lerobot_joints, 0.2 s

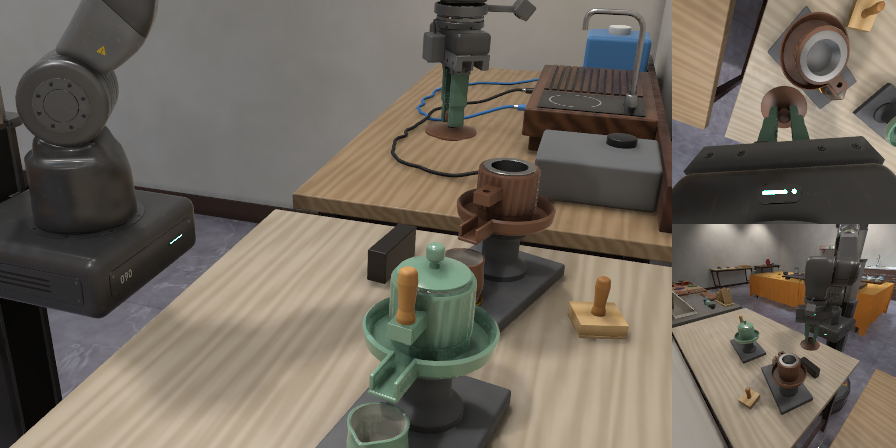R joints -28 36 76 0 68 -4, 556 187 1036, 0 0 -100, 53 -85 0, 16. Torso joints 482. Base. Camera 740 -809 1310, -31 86 -40, 94 34 1
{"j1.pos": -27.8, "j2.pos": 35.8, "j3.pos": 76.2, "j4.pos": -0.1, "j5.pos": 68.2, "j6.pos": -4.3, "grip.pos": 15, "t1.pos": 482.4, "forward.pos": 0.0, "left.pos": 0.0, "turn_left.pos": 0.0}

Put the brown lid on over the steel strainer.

{"j1.pos": -24.6, "j2.pos": 40.0, "j3.pos": 67.3, "j4.pos": -0.3, "j5.pos": 72.8, "j6.pos": -7.4, "grip.pos": 0, "t1.pos": 482.4, "forward.pos": -0.1, "left.pos": -0.2, "turn_left.pos": 0.0}
